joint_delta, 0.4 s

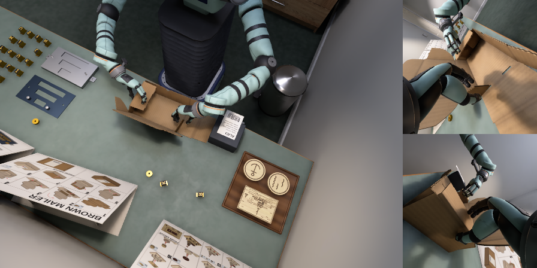R joints 61 21 -29 76 96 -60 -44, 620 46 71, 35 42 -84, 1 89 45, 51, tips 13 8 104, 17 71 105, 4 71 105. L joints 60 58 -33 79 121 -81 -39, 612 251 69, 21 -2 -98, -17 98 -6, 27, tips 13 -20 105, 17 -60 105, 3 -59 105. Torso joints 175. Base. Camera 977 441 1022, -34 -9 -93, -46 88 8

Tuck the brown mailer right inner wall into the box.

R500499500498500501499499t500501500i500500500m500499500 L487491501494488512484488t500493500i500506500m500508500
